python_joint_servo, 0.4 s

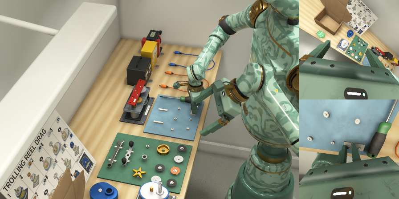R joints 19 56 -59 111 68 -85 -105, 284 -289 33, 0 0 -100, 3 -100 0, 16. L joints 64 79 -26 137 118 -104 -90, 391 306 518, 66 -17 -73, -2 -98 21, 110. Torso joints 474. Base. Camera 636 1298 1396, -7 -77 -63, -99 10 -1
right.servo_j([0.324, 0.982, -1.038, 1.939, 1.182, -1.480, -1.836])
right.gripper.move(0.016)
left.servo_j([1.117, 1.383, -0.451, 2.384, 2.055, -1.807, -1.568])
left.gripper.move(0.110)
torso.move(0.474)
base.move(0.000, 0.000, 0.000)

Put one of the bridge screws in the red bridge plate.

right.servo_j([0.324, 0.982, -1.038, 1.942, 1.182, -1.482, -1.833])
right.gripper.move(0.000)
